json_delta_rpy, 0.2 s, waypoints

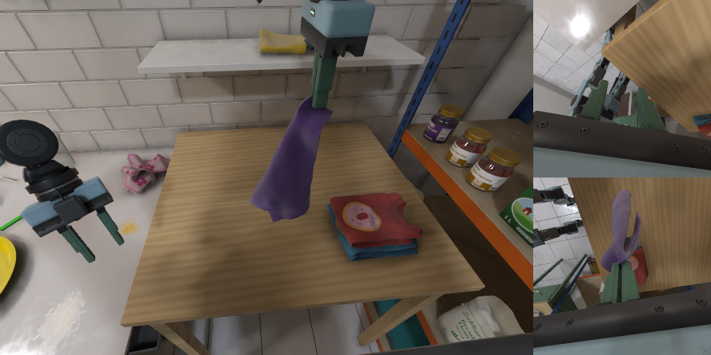R 475 -120 1232, 0 -1 -100, 100 3 0, 2. L 404 275 990, -38 -28 -88, 60 -80 0, 41. Base. Head -6 45. Camera 152 -8 1393, 71 -7 -70, -10 -99 0

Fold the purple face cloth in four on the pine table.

{"right": {"position": {"x": -0.1, "y": -0.1, "z": 0.3}, "rotation": {"roll": 0.0, "pitch": 0.0, "yaw": -0.1}, "grip": 0.01}, "left": {"position": {"x": 0.1, "y": 0.3, "z": 0.3}}, "base": {"forward": -0.1, "left": 0.2, "turn_left": 0.0}}
